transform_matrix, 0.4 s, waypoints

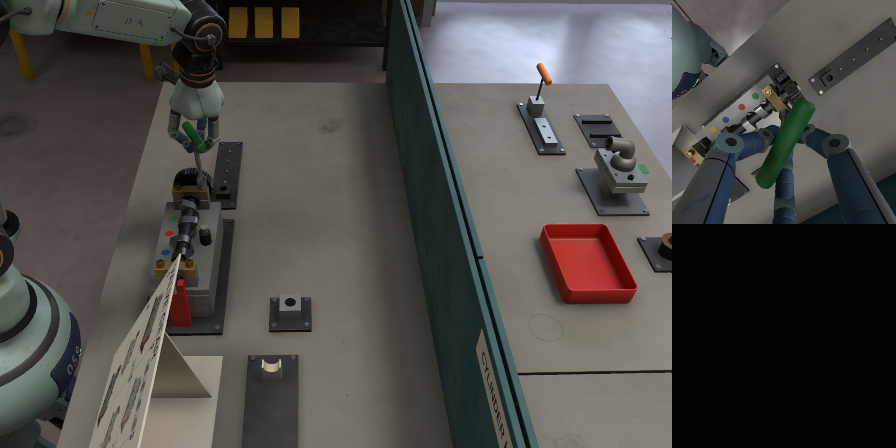R 313 254 246, -12 8 -99, 92 37 -8, 4, tips 0 -12 147, 10 6 147, -5 4 146. Base. Camera 497 -758 977, 6 73 -68, 100 -6 3
matrix: -0.362 0.924 -0.123 0.313 0.924 0.373 0.081 0.254 0.120 -0.085 -0.989 0.246; gripper: 0.004; thumb: 0.000 -0.012 0.147; index: 0.010 0.006 0.147; middle: -0.005 0.004 0.146
base: 0.000 0.000 0.000

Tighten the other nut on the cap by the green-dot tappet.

matrix: 0.539 0.842 -0.007 0.311 0.834 -0.532 0.147 0.253 0.120 -0.085 -0.989 0.247; gripper: 0.000; thumb: 0.001 0.002 0.139; index: -0.001 -0.007 0.139; middle: -0.002 0.000 0.143
